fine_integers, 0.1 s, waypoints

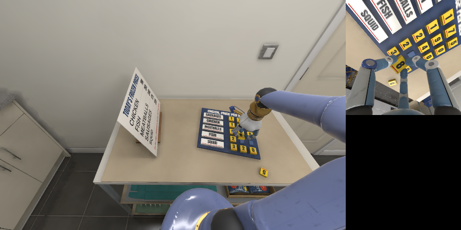R 451 -179 122, 14 -3 -99, 27 -96 7, 24, tips 0 -24 146, 11 6 142, -19 13 146. Base. Camera 21 152 682, 70 1 -71, 1 -100 0
45061,-17910,12249,30540,4354,2159,2359,0,-2362,14616,1144,606,14213,-1907,1254,14603,0,0,0

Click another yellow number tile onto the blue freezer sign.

47907,-22209,7401,29179,4420,5291,977,0,-1614,14321,1151,602,14220,-1307,53,14203,-3,-44,0
